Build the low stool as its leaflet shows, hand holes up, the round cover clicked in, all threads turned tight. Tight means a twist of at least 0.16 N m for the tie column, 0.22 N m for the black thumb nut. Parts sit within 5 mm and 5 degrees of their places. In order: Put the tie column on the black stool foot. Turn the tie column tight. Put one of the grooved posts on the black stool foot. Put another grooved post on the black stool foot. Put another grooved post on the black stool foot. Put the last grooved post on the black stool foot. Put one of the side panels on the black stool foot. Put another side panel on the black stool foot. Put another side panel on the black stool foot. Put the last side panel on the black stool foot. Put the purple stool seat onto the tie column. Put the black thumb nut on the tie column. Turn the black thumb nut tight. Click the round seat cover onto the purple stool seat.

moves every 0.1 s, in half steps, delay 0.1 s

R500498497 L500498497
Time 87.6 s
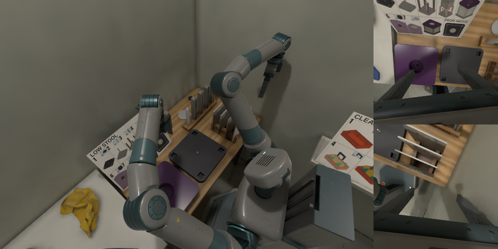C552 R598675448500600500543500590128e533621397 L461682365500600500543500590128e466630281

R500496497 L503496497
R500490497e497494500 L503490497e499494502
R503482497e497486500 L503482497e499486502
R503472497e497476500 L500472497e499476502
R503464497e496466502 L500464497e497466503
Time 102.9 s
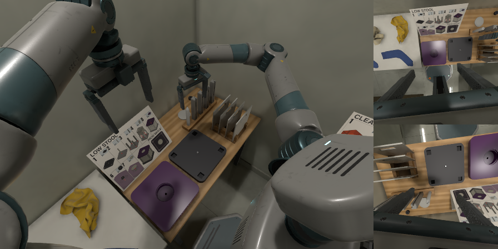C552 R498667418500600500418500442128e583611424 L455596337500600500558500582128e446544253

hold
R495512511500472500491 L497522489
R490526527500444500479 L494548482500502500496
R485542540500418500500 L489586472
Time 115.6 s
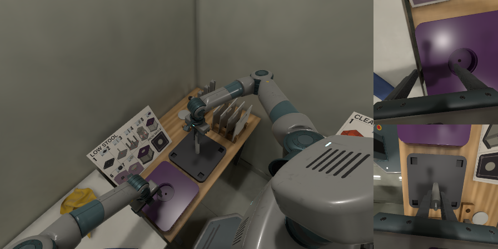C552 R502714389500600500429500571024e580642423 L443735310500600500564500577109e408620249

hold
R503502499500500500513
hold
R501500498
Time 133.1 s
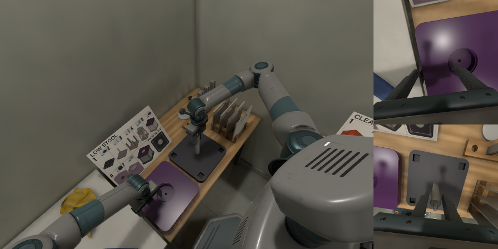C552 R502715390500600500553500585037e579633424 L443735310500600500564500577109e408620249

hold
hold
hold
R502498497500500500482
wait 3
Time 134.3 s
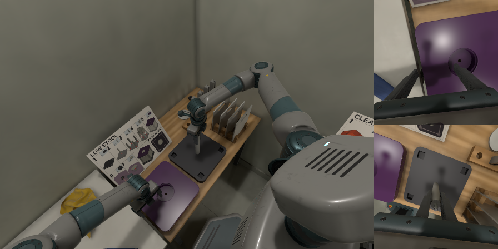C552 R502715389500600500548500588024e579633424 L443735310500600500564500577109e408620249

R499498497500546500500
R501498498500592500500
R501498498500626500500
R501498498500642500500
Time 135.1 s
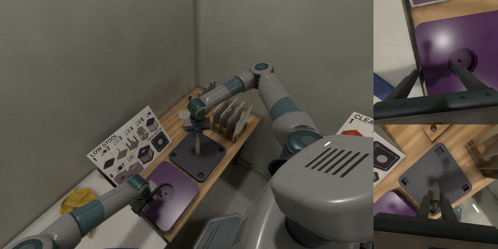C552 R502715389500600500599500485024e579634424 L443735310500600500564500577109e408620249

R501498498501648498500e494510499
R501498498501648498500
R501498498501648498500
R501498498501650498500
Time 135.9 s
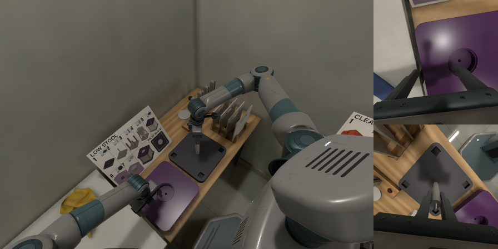C552 R502715389499600500476500403024e580638424 L443735310500600500564500577109e408620249

R501498498501648498500e494512499
R501498498500648500500
R501498498500650500500
R501498498500650500500e497510498
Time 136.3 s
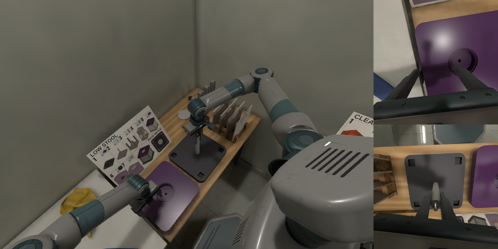C552 R502715389500600500417500444024e580640423 L443735310500600500564500577109e408620249

R501498498500650500500
R501498498500648500500
R501498498500648500500
R501498498500640500500e497510498
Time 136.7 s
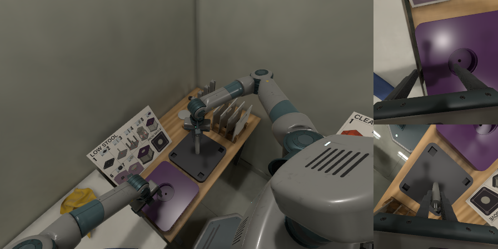C552 R502715389500600500406500534024e580642423 L443735310500600500564500577109e408620249

R501498498500602500500
R501498498500558500500
hold
hold
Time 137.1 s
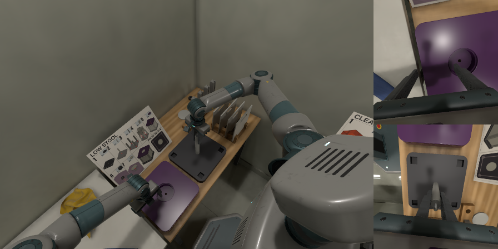C552 R502715389500600500430500571024e581643423 L443735310500600500564500577109e408620249

hold
hold
R501498498500500500513
hold
hold
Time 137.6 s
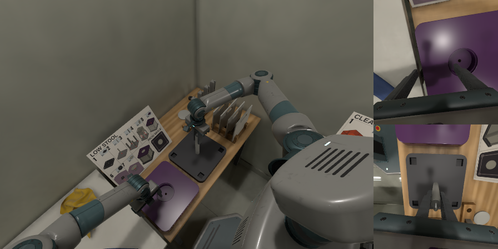C552 R502715389500600500430500572029e581643423 L443735310500600500564500577109e408620249

hold
R499498497500474500500
R499498497500430500500
R499498497500388500500
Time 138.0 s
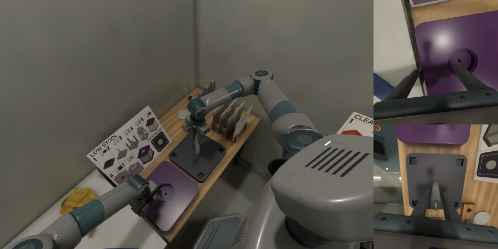C552 R502715390500600500426500567037e581643423 L443735310500600500564500577109e408620250

R499496497500364500500
R501496498500356500500e492486502
R502498497500354500500
R502498497500352500500
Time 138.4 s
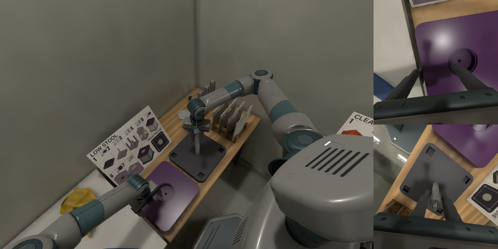C552 R502715390500600500400500510037e580642423 L443735310500600500564500577109e408620249

R500498496500352500500
R499496497500352500500e492486502
R499498497500352500500
R501498498500352500500
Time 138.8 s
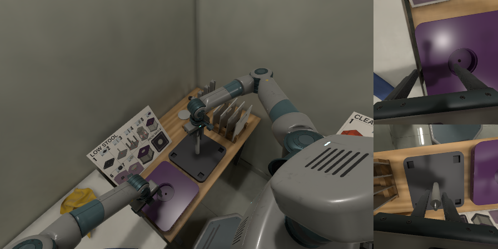C552 R502715389500600500433500426037e580639424 L443735310500600500564500577109e408620249

R501498498500352500500
R502498497498352499500e496488502
R502498497498350499500
R499498497498350499500
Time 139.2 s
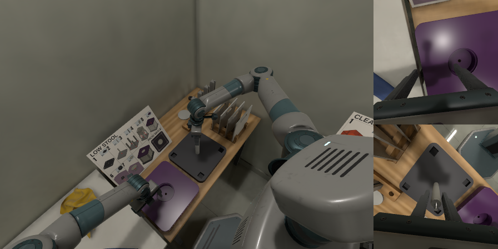C552 R502715389500600500510500400037e579637424 L443735310500600500564500577109e408620249

R499496497500352500500e496488502
R501498498500352500500
R501496498500352500500
R501498498500352500500e496486502
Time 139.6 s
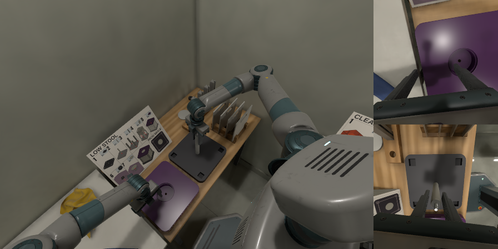C552 R502715389500600500574500433037e579636424 L443735310500600500564500577109e408620249

R499498497500352500500
R499498497500352500500
R499498497498350499500
R501498498498350499500e494488501
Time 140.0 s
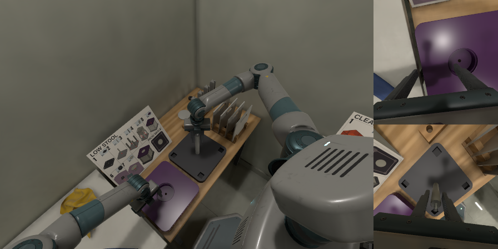C552 R502715390500600500598500520037e579634424 L443735310500600500564500577109e408620249

R502498497500352500500
R502498497500376500500
R500496496500422500500
R501496498500462500500
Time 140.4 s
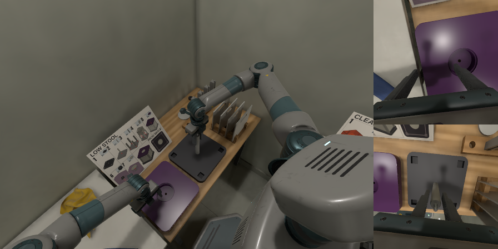C552 R502715389500600500556500583037e579632424 L443735310500600500564500577109e408620249

R501498498
R501498498
hold
R499498497500500500482
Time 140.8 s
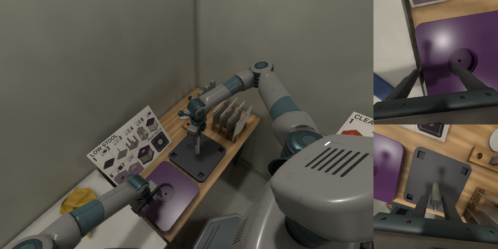C552 R502715390500600500547500588037e579632424 L443735310500600500564500577109e408620249

hold
R501498498
hold
R501498498500508500494
R501498498500546500500
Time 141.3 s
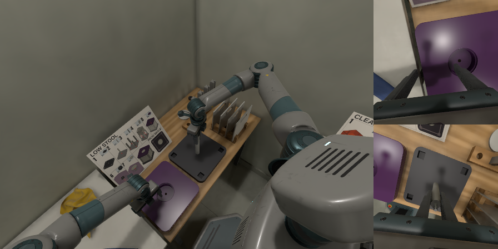C552 R502715389500600500547500588024e579632424 L443735310500600500564500577109e408620249

R501498498500590500500e494504499
R501498498501622498500
R501498498501636498500
R501498498501642498500
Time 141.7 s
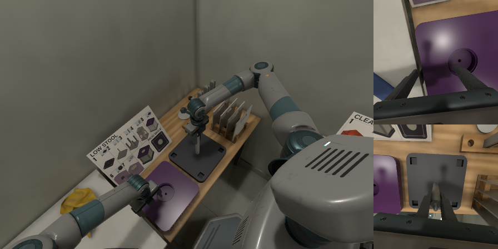C552 R502715390500600500577500564024e579633424 L443735310500600500564500577109e408620249

R501498498501644498500
R501498498501644498500e496506500
R499498497501644498500
R499498497501644498500
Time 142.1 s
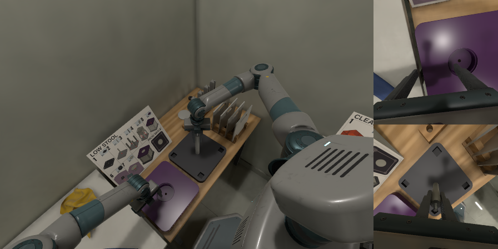C552 R502715390500600500599500489024e579635424 L443735310500600500564500577109e408620249

R499498497501644498500
R499498497501644498500
R499498497501644498500e496510500
R499498497501644498500
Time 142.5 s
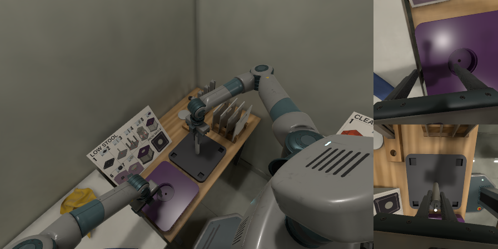C552 R502715389500600500552500415024e580637424 L443735310500600500564500577109e408620249

R499498497501644498500
R499498497501644498500
R499498497500644500500e497510498
R499498497500644500500
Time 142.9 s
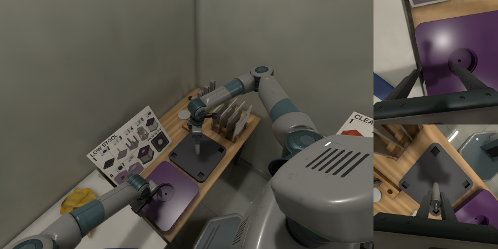C552 R502715389500600500484500401024e580638424 L443735310500600500564500577109e408620249

R498498499500644500500
R498498499500644500500
R500498500500644500500e497512498
R500498500500644500500
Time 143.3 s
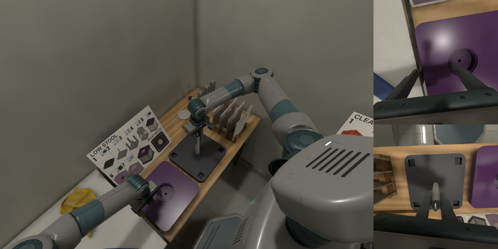C552 R502715389500600500412500452024e580641423 L443735310500600500564500577109e408620249

R500498500500638500500
R500498500500600500500
R500498500500558500500
hold
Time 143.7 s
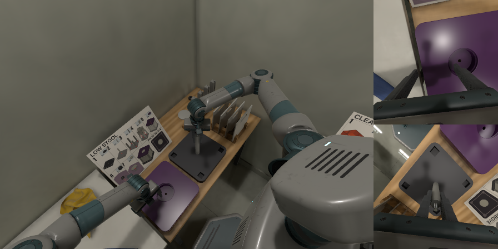C552 R502715389500600500402500518024e581642423 L443735310500600500564500577109e408620249

hold
hold
hold
R499498497501502498524
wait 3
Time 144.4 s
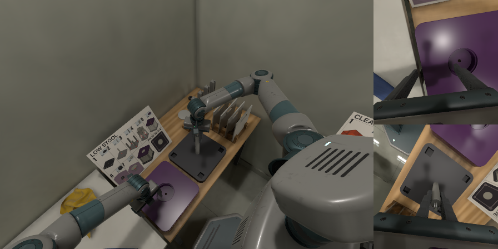C552 R502715390500600500403500523024e580642423 L443735310500600500564500577109e408620249

hold
hold
R502486497
R502462497
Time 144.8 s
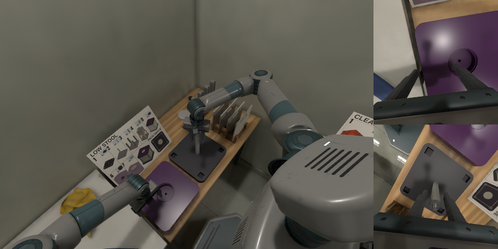C552 R502715390500600500403500524048e580642423 L443735310500600500564500577109e408620249

R501426498e500464507
R501390498e493448507
R500384523500488500500e505444508
R499404566500468500500e520452505
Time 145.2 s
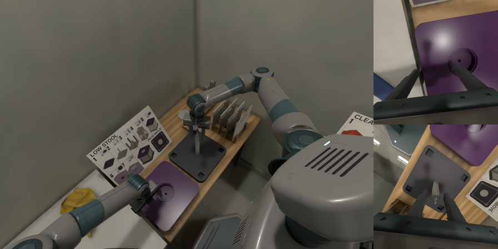C552 R502703390500600500403500524048e580635424 L443735310500600500564500577109e408620249

R498440609500448500503
R497468642500436500500
R496486655500428500500
R497494660500426500500
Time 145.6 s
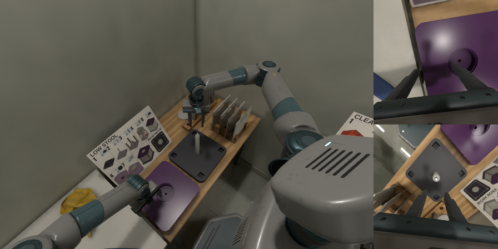C552 R501694404500600500400500501051e584631424 L443735310500600500564500577109e408620249

R497498660500426500500
R497498660502426501500
R497498660502426501504
R495498659503426502500
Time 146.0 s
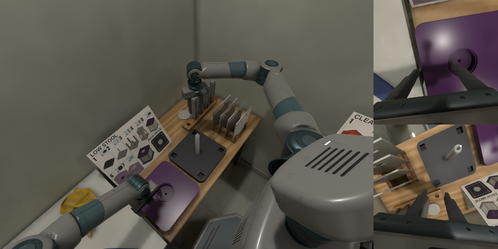C552 R501693430501600498408500460051e586630424 L443735310500600500564500577109e408620249

R496504643503432502500
R497512616503446502500
R498514579504462500500
R500510542
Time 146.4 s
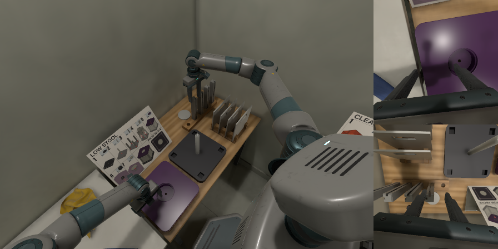C552 R500694454500600498430499429055e580630424 L443735310500600500564500577109e408620249

hold
hold
hold
hold
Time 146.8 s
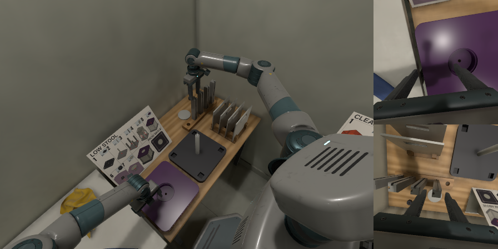C552 R500696460500600500436500423055e578631424 L443735310500600500564500577109e408620249

R499498497500500500500
hold
R500506496
R500520496
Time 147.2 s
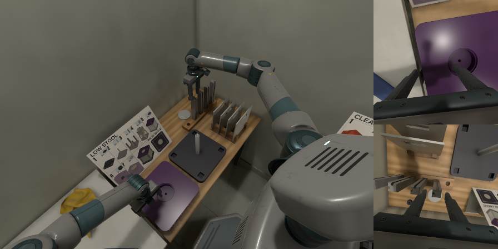C552 R500696460500600500436500423055e578631424 L443735310500600500564500577109e408620249

R500540496e491512499
R499558497
R498566496
R498562496
